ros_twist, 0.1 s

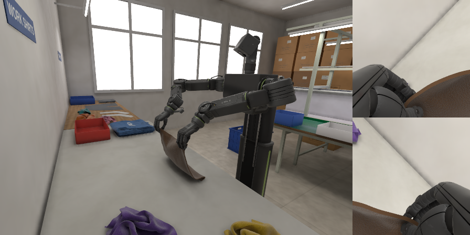R 585 -147 193, 11 1 -99, 99 9 11, 0, tips 14 37 102, 19 50 105, 4 49 104, -11 45 102, -23 46 92. L 584 102 192, 11 -1 -99, -99 8 -11, 0, tips 15 -36 103, 18 -48 105, 4 -48 104, -10 -43 102, -23 -45 92. Base. Camera 981 732 514, -48 -84 -24, -87 49 3

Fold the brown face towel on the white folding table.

right_twist: {linear: {x: 0.074, y: 0.003, z: -0.070}, angular: {x: -0.02, y: 0.06, z: 0.00}}
right_gripper: {position: 0.000}
right_thumb: {thumb_x: 0.000, thumb_y: 0.000, thumb_z: 0.000}
right_index: {index_x: 0.000, index_y: 0.000, index_z: 0.000}
right_middle: {middle_x: 0.000, middle_y: 0.000, middle_z: 0.000}
right_ring: {ring_x: 0.000, ring_y: 0.000, ring_z: 0.000}
right_little: {little_x: 0.000, little_y: 0.000, little_z: 0.000}
left_twist: {linear: {x: 0.074, y: -0.001, z: -0.072}, angular: {x: 0.01, y: 0.11, z: 0.00}}
left_gripper: {position: 0.000}
left_thumb: {thumb_x: 0.000, thumb_y: 0.000, thumb_z: 0.000}
left_index: {index_x: 0.000, index_y: 0.000, index_z: 0.000}
left_middle: {middle_x: 0.000, middle_y: 0.000, middle_z: 0.000}
left_ring: {ring_x: 0.000, ring_y: 0.000, ring_z: 0.000}
left_little: {little_x: 0.000, little_y: 0.000, little_z: 0.000}
cmd_vel: {linear: {x: 0.000, y: 0.000}, angular: {z: 0.00}}
